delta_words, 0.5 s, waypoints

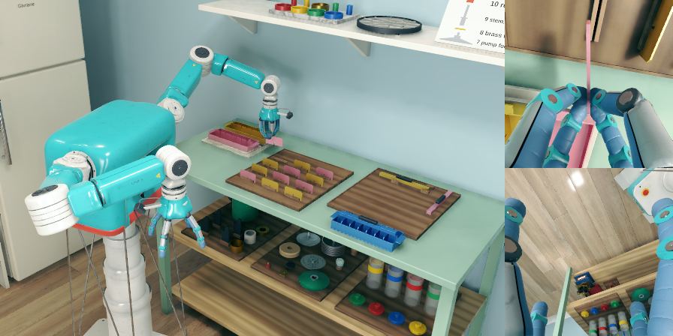R -178 800 1211, 0 100 0, 36 0 93, 126, tips 0 -73 123, 72 0 123, 0 72 123, -72 0 123. L 85 897 2114, 0 100 0, 29 0 -96, 0, tips 0 7 122, 7 0 122, 0 -7 122, -7 0 122. Base. Camera 1006, 1 44 90, 100 -2 0

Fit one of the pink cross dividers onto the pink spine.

R right 0m500500500r500500500 L left 89 up 1 away 67 ccw 32 close 1t500480485i472500477m500528477r528500477 B500500500
